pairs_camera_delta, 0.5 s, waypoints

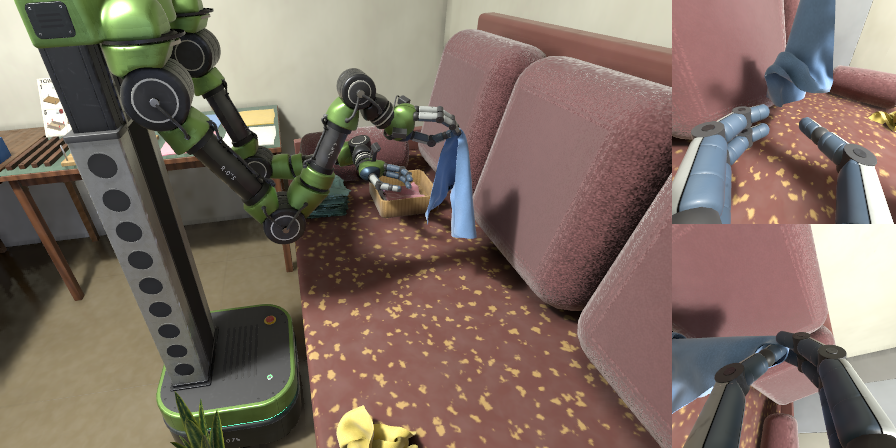R 259 -209 891, 99 15 -6, 5 -62 -78, 0, tips 0 -5 145, 12 0 145, -12 4 147. L 188 -112 1142, 70 45 -55, -71 42 -57, 32, tips 0 25 145, 12 -24 147, -12 -24 147. Base. Camera 1454, -5 -84 -55

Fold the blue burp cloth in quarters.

R: position x=-1 y=+0 z=+0 rotation rx=+7.1 ry=+16.8 rz=+8.7 thumb thumb_x=+0 thumb_y=+26 thumb_z=-16 index index_x=+0 index_y=-17 index_z=-11 middle middle_x=+0 middle_y=-23 middle_z=-12 | L: position x=-3 y=+5 z=-6 rotation rx=-0.1 ry=-1.3 rz=-0.7 grip=+1 thumb thumb_x=+0 thumb_y=+1 thumb_z=+0 index index_x=+0 index_y=+0 index_z=+0 middle middle_x=+0 middle_y=+0 middle_z=+0 | base forward=+0 left=+0 turn_left=+0.0
